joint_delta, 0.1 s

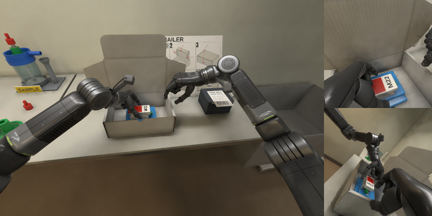R joints 74 30 -37 67 108 -79 -58, 613 -122 122, 7 47 -88, 12 87 47, 19, tips 15 23 125, 16 71 126, 6 43 74, -10 40 66, -21 39 60. L joints 78 26 -62 89 52 -63 68, 633 9 63, 0 -52 -86, -100 -1 0, 47, tips 15 -4 124, 15 -89 126, 7 -44 74, -10 -41 66, -21 -39 60. Torso joints 177. Base. Head -8 31. Camera 171 -13 466, 75 -12 -66, -14 -99 2

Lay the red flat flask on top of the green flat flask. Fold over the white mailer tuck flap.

R498500500499500500498501t500500500i500500500m500500500l500500500 L535502504512524470509499t500500500i500500500m500500500r500500500l500500500 T501 B500500500 E500500
